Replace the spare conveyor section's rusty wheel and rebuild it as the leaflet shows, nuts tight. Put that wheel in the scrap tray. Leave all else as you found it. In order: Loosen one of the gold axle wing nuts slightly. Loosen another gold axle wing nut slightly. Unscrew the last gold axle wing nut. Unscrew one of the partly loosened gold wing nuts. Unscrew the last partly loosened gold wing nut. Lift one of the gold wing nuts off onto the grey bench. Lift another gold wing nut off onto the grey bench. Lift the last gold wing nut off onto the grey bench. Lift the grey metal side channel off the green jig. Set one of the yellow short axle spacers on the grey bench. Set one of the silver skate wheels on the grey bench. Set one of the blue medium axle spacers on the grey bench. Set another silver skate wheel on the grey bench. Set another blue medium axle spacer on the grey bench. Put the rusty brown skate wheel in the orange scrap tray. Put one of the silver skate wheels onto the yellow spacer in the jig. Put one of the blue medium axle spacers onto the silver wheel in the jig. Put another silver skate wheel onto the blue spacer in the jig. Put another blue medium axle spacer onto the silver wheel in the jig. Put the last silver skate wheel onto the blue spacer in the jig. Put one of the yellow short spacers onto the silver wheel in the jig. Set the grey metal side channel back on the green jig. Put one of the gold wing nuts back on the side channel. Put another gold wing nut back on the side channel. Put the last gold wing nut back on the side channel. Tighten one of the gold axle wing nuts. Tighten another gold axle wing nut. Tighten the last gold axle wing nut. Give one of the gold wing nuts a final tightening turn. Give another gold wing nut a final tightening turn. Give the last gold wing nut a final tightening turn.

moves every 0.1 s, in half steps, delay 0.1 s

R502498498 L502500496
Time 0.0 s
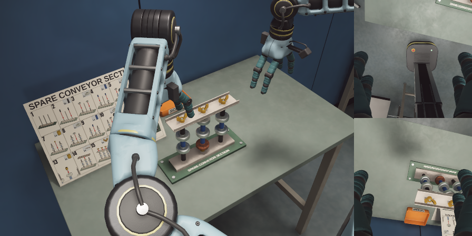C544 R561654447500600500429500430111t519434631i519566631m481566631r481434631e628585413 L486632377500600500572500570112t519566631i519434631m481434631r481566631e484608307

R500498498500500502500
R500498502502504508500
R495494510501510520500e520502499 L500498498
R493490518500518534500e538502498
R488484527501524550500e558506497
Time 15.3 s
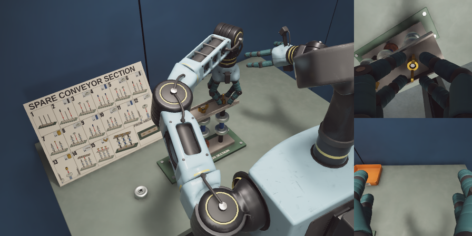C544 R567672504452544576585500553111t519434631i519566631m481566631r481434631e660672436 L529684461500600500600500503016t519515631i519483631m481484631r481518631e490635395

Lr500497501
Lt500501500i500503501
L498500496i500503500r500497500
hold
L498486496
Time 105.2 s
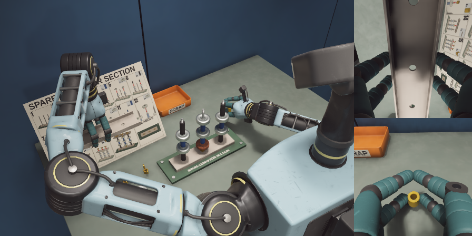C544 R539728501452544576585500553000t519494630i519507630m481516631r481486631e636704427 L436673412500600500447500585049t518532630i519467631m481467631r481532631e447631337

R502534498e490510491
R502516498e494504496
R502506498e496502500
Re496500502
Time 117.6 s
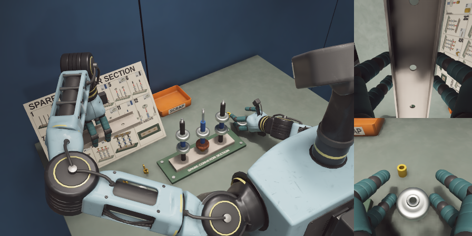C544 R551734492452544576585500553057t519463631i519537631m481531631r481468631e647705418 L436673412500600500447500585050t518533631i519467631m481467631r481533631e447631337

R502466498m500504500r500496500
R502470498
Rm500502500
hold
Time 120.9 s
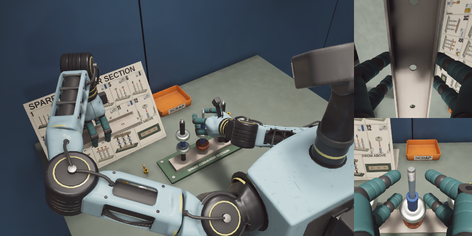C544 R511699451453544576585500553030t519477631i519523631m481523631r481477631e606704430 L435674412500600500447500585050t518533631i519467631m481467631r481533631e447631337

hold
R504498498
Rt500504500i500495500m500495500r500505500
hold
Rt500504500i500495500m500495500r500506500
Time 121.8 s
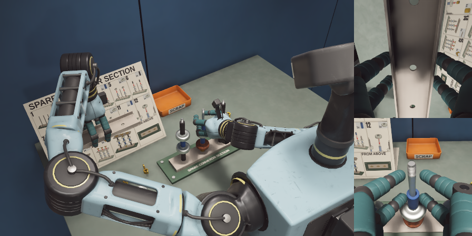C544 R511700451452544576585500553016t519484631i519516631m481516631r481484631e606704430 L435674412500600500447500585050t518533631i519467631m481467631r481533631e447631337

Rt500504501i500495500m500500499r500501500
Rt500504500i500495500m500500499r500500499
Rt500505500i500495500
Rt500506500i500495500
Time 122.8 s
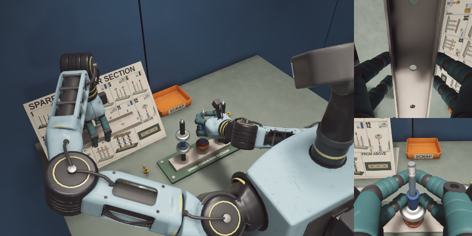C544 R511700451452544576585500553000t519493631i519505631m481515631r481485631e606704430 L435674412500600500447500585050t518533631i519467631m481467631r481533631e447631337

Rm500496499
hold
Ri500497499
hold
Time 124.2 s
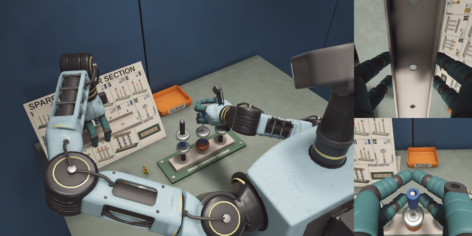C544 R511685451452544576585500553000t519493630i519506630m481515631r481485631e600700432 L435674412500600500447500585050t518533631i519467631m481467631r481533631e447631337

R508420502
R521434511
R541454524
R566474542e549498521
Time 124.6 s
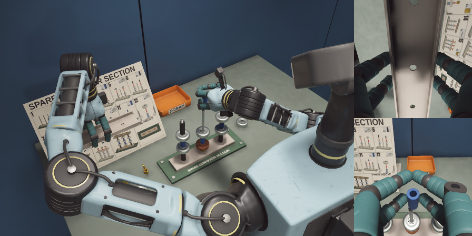C544 R513672452452544576585500553000t519493630i519506630m481515631r481485631e594695434 L435674412500600500447500585050t518533631i519467631m481467631r481533631e447631337

R585490555e579508521
R598498566e599510518
R604504568e608512508
R600518564e614514497
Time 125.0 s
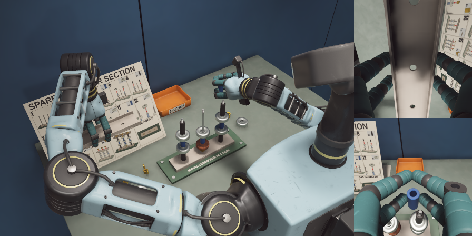C544 R527670462452544576584500553000t519493630i519506630m481515631r481485631e606696438 L436674412500600500447500585050t518533631i519467631m481467631r481533631e447631337

R591538553e619516483
R578564543
R566586532
R561602526 Lm499531489r499470491
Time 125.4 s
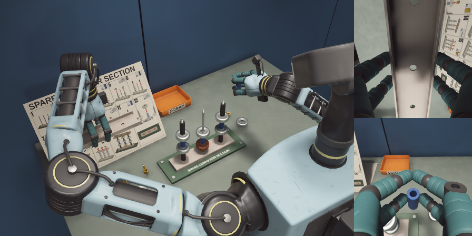C544 R542678472452544576584500553000t519493630i519506630m481515631r481485631e627699436 L435673412500600500447500585050t518533631i519467631m481467631r481533631e447631337

R559610521e611502442
R557614521e603490444
R557616521e591482447
R557614521e577480450
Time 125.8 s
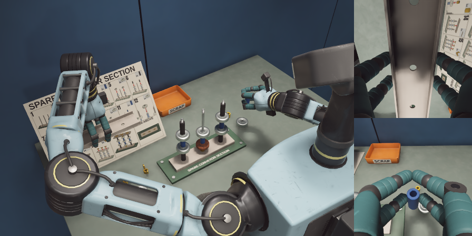C544 R551694476452543576585500553000t519493630i519506630m481515631r481485631e647700425 L436674412500600500447500585050t518533631i519467631m481467631r481533631e447631337

R555614521e563480456
R551610519e547488457
R545606517e527508449
R531594510e507524450
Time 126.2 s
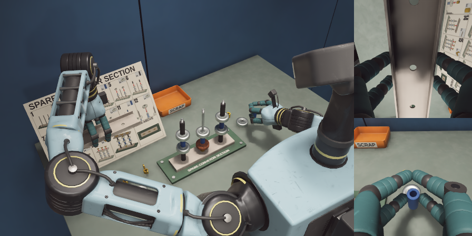C544 R560715480452543576585500553000t519493630i519506630m481515631r481485631e660697417 L436673412500600500447500585050t518533631i519467631m481467631r481533631e447631337

R518580503e493534452
R508556498e486530463
R504534498e488524471
R504516498e491514485
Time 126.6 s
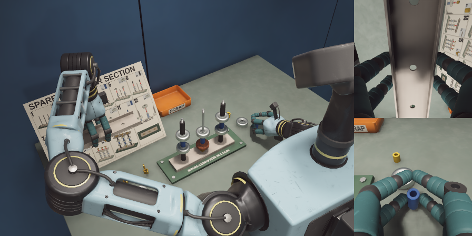C544 R564730481452543576585500553000t519493630i519506630m481515631r481485631e660701408 L436673412500600500447500584050t518533631i519467631m481467631r481533631e447631337

hold
hold
R502498498
hold
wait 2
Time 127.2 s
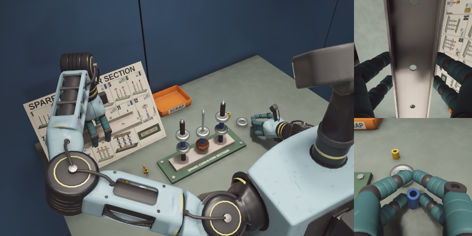C544 R564732481452544576585500553000t519493630i519506630m481515631r481485631e659703406 L436673412500600500447500585050t518533631i519467631m481467631r481533631e447631337

hold
R500500498
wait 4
Rt500498500i500502500m500499499r500502499
Rt500490501i500511501m500504500r500496500
Rt500485501i500516501m500507500r500492500
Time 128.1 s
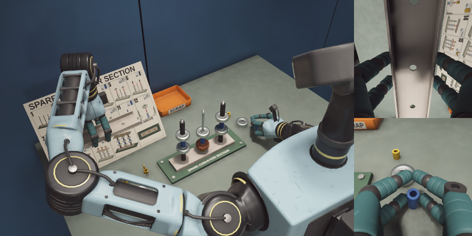C544 R563732481452544576585500553000t519492630i519506630m481515631r481485631e659703406 L436673412500600500447500585050t518533631i519467631m481467631r481533631e447631337

Ri500515500m500507500r500492500
hold
hold
Ri500502500
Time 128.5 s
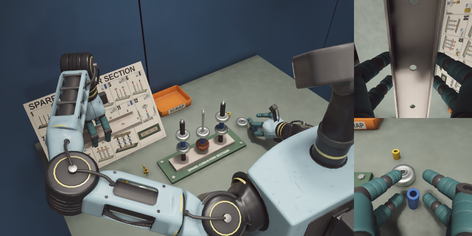C544 R563732481452544576585500553027t519478631i519521631m481522631r481478631e659703406 L436673412500600500447500585050t518533631i519467631m481467631r481533631e447631337

hold
hold
R502476498t500488500i500512500m500512500r500488500
R498450498t500486500i500514500m500514500r500486500
R486422497
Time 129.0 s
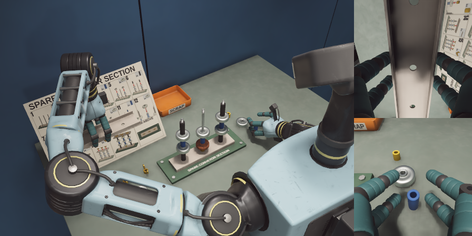C544 R563730481452543576585500553039t519472631i519527631m481528631r481472631e659703406 L436673412500600500447500585050t518533631i519467631m481467631r481533631e447631337

R470406496e480496543
R452396495e457506552
R442392495e439514557
R438388494e423518558
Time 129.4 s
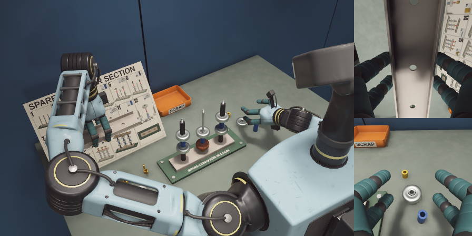C544 R559716481452544576585500553056t519464631i519536631m481536631r481464631e656702413 L436673412500600500447500585050t518533631i519467631m481467631r481533631e447631337

R438388492e410514561
R436388492e400508562
R438388492e392498564
R438392490e388488560
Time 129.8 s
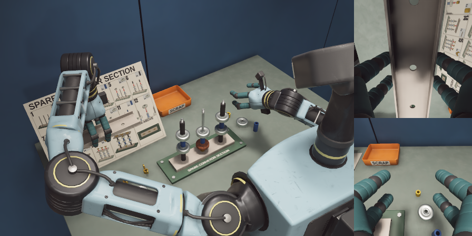C544 R546694480453544576585500553057t519463631i519537631m481537631r481463631e642705423 L436673412500600500447500585050t518533631i519467631m481467631r481533631e447631337

R439398486e389480556
R435414472e391478544
R432432456e396478530
R430458436e403484512
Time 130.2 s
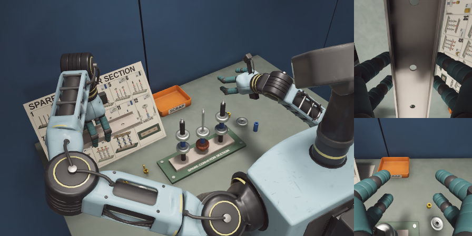C544 R536679478453544576585499553057t519463631i519537631m481537631r481463631e622702433 L435674412500600500447500584050t518533631i519467631m481467631r481533631e447631337

R426478420e408490497
R425492408e411494487
R425498406e413494481
R435506416e427496478
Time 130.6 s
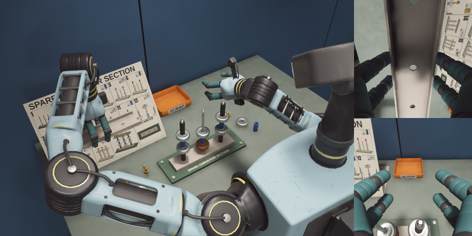C544 R522674465453544577585499553057t519463631i519537631m481537631r481463631e605700434 L435673412500600500447500585050t518533631i519467631m481467631r481533631e447631337

R448518433e449500477
R468540456e483512479
R485564475e511524481
R497586488e535532482
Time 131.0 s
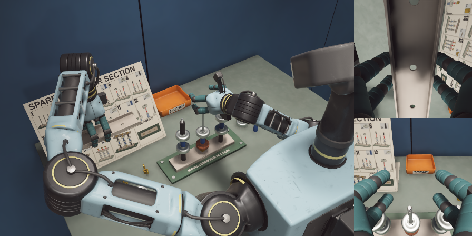C544 R511678452453543577585499553057t519463631i519537631m481537631r481463631e595700430 L435674412500600500447500585050t518533631i519467631m481467631r481533631e447631337

R500598494e545532481
R502604498e549530481
R504602498e547526481
R504592498e539522484
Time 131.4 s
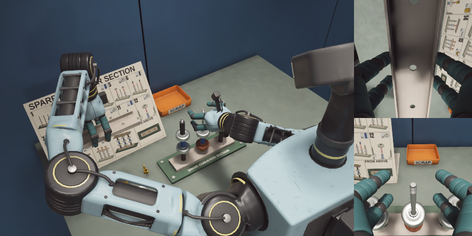C544 R511695452452543577585500553057t519463631i519537631m481537631r481463631e602705426 L436673412500600500447500585050t518533631i519467631m481467631r481533631e447631337

R504574498e529516488
R504546498
R504522498
hold
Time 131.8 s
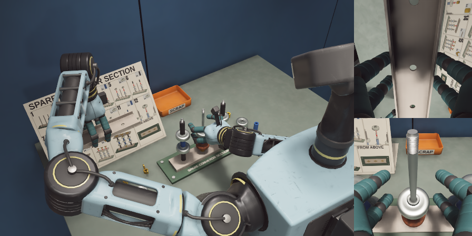C544 R511707452452543577585500553057t519463631i519537631m481537631r481463631e608709424 L435674412500600500447500585050t518533631i519467631m481467631r481533631e447631337

hold
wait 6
R504498500t500512500i500488500m500488500r500512500
hold
Rt500503500i500495500m500495500r500505500
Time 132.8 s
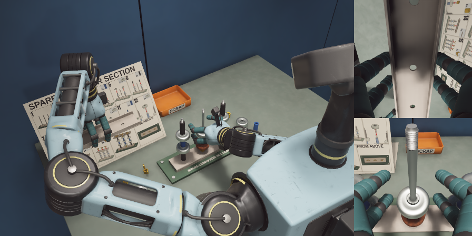C544 R511708452452544576585500553056t519464631i519537631m481537631r481463631e608709424 L435674412500600500447500585050t518533631i519467631m481467631r481533631e447631337

R504498498t500510497i500483496m500482496r500518496
Rt500518493i500472489m500469489r500531489
Rt500523491i500466485m500463484r500537484
Rt500512495i500480491m500467487r500533487
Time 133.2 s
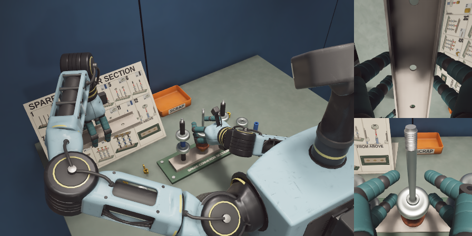C544 R511708452452543576585500553020t519480629i519517628m481528631r481471631e608709424 L435674412500600500447500585050t518533631i519467631m481467631r481533631e447631337

Rt500487505i500519507m500496500r500505500
Rm500496500
Ri500521508m500495500r500507500
Rm500493500r500509500
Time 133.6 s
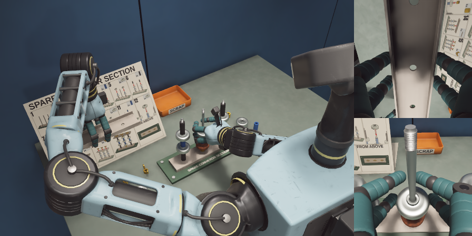C544 R511708452452543576585500553009t519484628i519509626m481529631r481471631e608709424 L435674412500600500447500585050t518533631i519467631m481467631r481533631e447631337

Rm500492499r500510499
Rm500491499r500510499
Rm500490498r500511498
R504486500m500489498r500512498
R504464498m500488497r500513497
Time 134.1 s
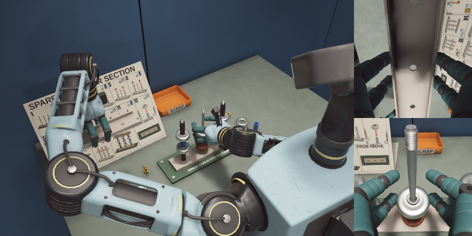C544 R511708452452543576585500553032t519475631i519524631m481529632r481471632e608709424 L435674412500600500447500585050t518533631i519467631m481467631r481533631e447631337

R504438498m500487497r500514497
R504420498m500487497r500515496e467480516
R502412498m500486497e461476520
R502408498r500516496e457472520
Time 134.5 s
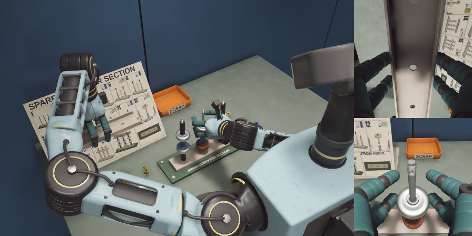C544 R511699452452544576585500553033t519475631i519525631m481528632r481471632e605707425 L435674412500600500447500585050t518533631i519467631m481467631r481533631e447631337

R504408498m500485496r500517495e455472517
R504408498m500484496r500517495e453468515
R508414502m500483496r500518495e459468516
R513424511m500482495r500519494e469472516
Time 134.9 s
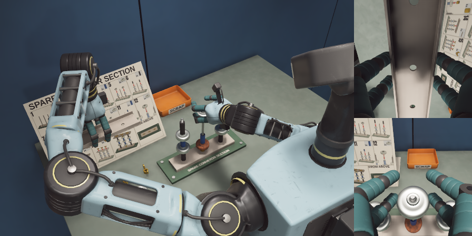C544 R511683452452544576585500553033t519475631i519525631m481529632r481471632e598702428 L435674412500600500447500585050t518533631i519467631m481467631r481533631e447631337

R528444530e497480520
R545466551m500481494r500520494e529492522
R564484574m500480494r500520494e559502523
R579496591m500479494r500521494e579506523
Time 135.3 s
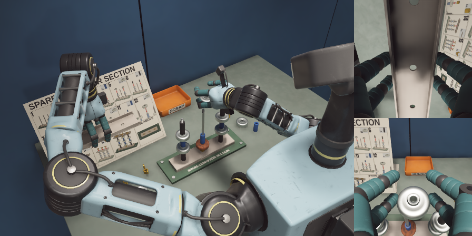C544 R513673455452544576585500553033t519475631i519525631m481529632r481472631e596699432 L435674412500600500447500585050t518533631i519467631m481467631r481533631e447631337

R584504599e591508517
R584516601m500478493r500522493e596508508
R577538597m500477493r500523493e598510496
R569562590e597514486
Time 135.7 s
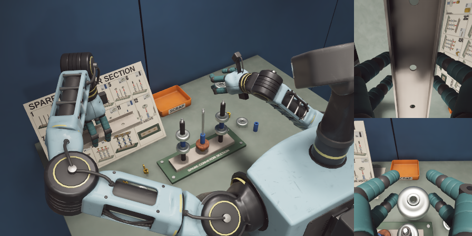C544 R526673471452544576585500553033t519475631i519525631m481529632r481472631e611700435 L436673412500600500447500585050t518533631i519467631m481467631r481533631e447631337

R561582582m500476493r500524493e593514477
R556592577m500475492
R554598575r500525492
R552600575m500474491r500526492
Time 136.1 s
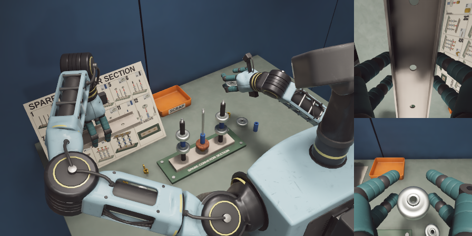C544 R538686489452544576585500553033t519475631i519525631m481528632r481472631e628703431 L435674412500600500447500585050t518533631i519467631m481467631r481533631e447631337

R552600575m500473491e553500477
R552600575r500527492e543496482
R552600575m500472490r500528491e533496488
R552600575e523498491
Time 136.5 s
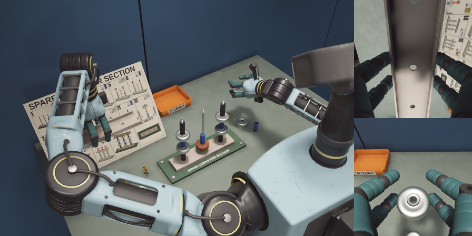C544 R547704503452544576585500553033t519475631i519525631m481528632r481472631e638703427 L436673412500600500447500585050t518533631i519467631m481467631r481533631e447631337

R550596569m500471490r500529491e512498497
R545592561r500529490
R534584544m500470489r500530490
R521578525m500469489
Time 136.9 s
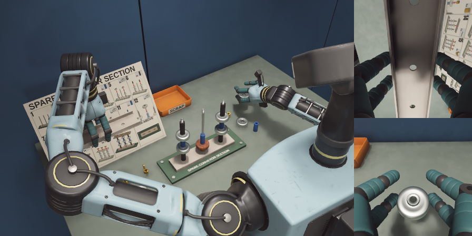C544 R555721516452544576585500553033t519475631i519525631m481528631r481472632e642703426 L436673412500600500447500585050t518533631i519467631m481467631r481533631e447631337

R510564509r500531489
R502546500m500468488
R502526498r500532488
Rm500467487
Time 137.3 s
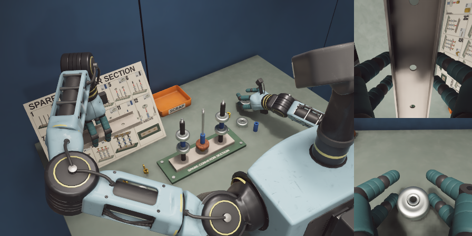C544 R558732519452543576585500553033t519475631i519525631m481528631r481472632e640705424 L436673412500600500447500585050t518533631i519467631m481467631r481533631e447631337

Rm500466487r500533488
Rr500533487
Rm500465486r500534487
hold
Rm500464486r500535486
Rm500464485
R500500498m500463485r500536485
hold
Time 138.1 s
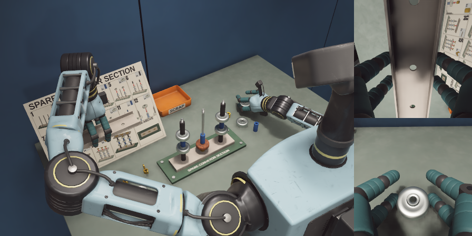C544 R558734519452544576585500553033t519475631i519525631m481528632r481472632e639705424 L436674412500600500447500585050t518533631i519467631m481467631r481533631e447631337

Rm500463484r500537485
Rm500462484r500537484
R502498498
Rm500461483r500538483
Rt500493500i500507500m500467486r500532486
Rt500488500i500512500m500473489r500526489
Rm500474490r500525490
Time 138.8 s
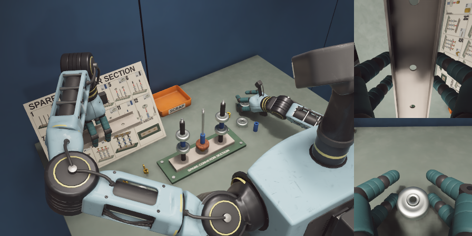C544 R557734519452544576585500553035t519474631i519526631m481528631r481472632e639705424 L436674412500600500447500585050t518533631i519467631m481467631r481533631e447631337

Ri500508500m500476491r500523491
Rm500478492r500522492
Rm500480492r500521492
Rm500481493r500519494
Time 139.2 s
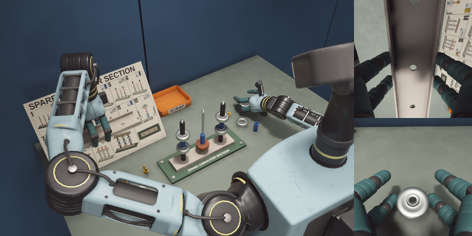C544 R557734519452544576585500553057t519464631i519537631m481528631r481472630e639705424 L436673412500600500447500585050t518533631i519467631m481467631r481533631e447631337

Rm500483494r500518495
Rm500484495r500516495
Rm500485496r500515496
Rm500487496r500513496
Rm500488497r500511497
Rm500490498r500510498
Rm500491498r500509498
Rm500493499r500507499
Rm500495499r500506499
Rm500496500r500504500
Rm500497500r500503500
Rm500499500r500501501
Rm500500499r500500501
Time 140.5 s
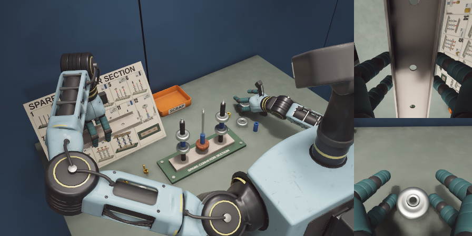C544 R557734519452544576585500553057t519464631i519537631m481530630r481470630e639705424 L436673412500600500447500585050t518533631i519467631m481467631r481533631e447631337

Rm500501500r500499500
Rm500502500r500498500
Rm500503501r500497500
Rm500505501r500495500
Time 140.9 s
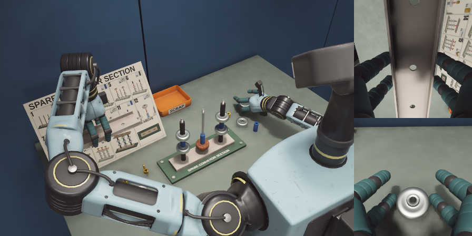C544 R557734519452544576585500553057t519464631i519537631m481531630r481469631e639705424 L436673412500600500447500585050t518533631i519467631m481467631r481533631e447631337

Rm500505501r500495500
Rm500504500
R502496498
R502486498
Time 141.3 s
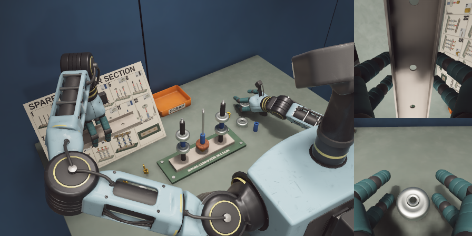C544 R557734519452544576585500553057t519464631i519537631m481535631r481465631e639705424 L436673412500600500447500585050t518533631i519467631m481467631r481533631e447631337

R502474498m500501500
R502466498
R502466496
R502476496
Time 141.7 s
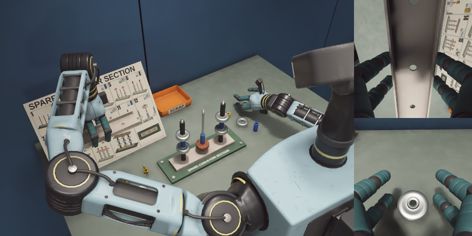C544 R557731519452544576585500553057t519464631i519537631m481537631r481464631e640704424 L436674412500600500447500585050t518533631i519467631m481467631r481533631e447631337

hold
hold
hold
R500478496t500506500i500494500m500494500r500506500e505490510
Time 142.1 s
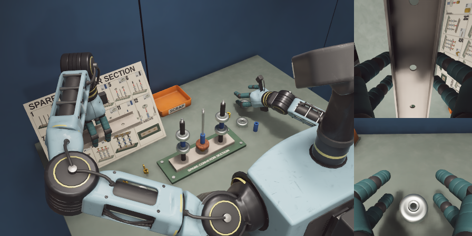C544 R557728519452544576585500553057t519464631i519537631m481537631r481464631e640704425 L436673412500600500447500585050t518533631i519467631m481467631r481533631e447631337

R495456488t500512500i500488500m500488500r500512500
R484434469t500512500i500488500m500488500r500512500
R473422450t500502500i500495499m500495499r500505499
R464414436t500511497i500482495m500482495r500518495
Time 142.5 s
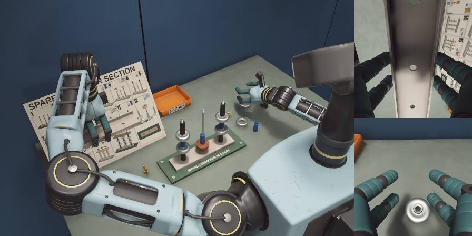C544 R555721516452544576585500553036t519474631i519527631m481527631r481473631e642703426 L436673412500600500447500585050t518533631i519467631m481467631r481533631e447631337

R456410427t500503500i500494499m500494499r500506499e484500507
R454406423t500512497i500482495m500482495r500517495e475500513
R452406421t500501501i500498501m500499501r500501501e465500516
R454406421t500497501i500506502m500506502r500494502e455502519
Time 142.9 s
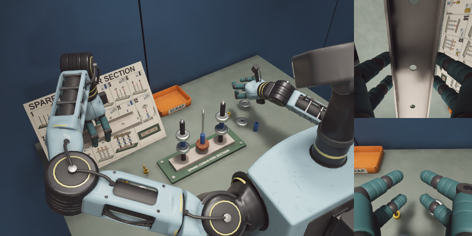C544 R548705503452544576585500553016t519482629i519514628m481514628r481486628e640703426 L436673412500600500447500585050t518533631i519467631m481467631r481533631e447631337

R454406421t500494502e445500523
R454404421e434498526 Li499530490m499530489r499470490
R452404421e424492528 Li499530490m499530489r499470490
R451408419e414488529 Li499530490m499530489r499470490
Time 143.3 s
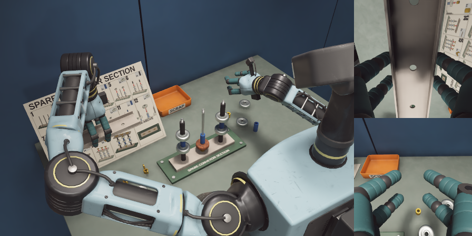C544 R541691492453544577585500553027t519478631i519522631m481522631r481479630e632703430 L436674412500600500447500585050t518533631i519467631m481467631r481533631e447631337

R447416415e406486525 Li499530490m499531490r499470490
R439436408e401488516
R434456402e400488504
R428478398e404492494
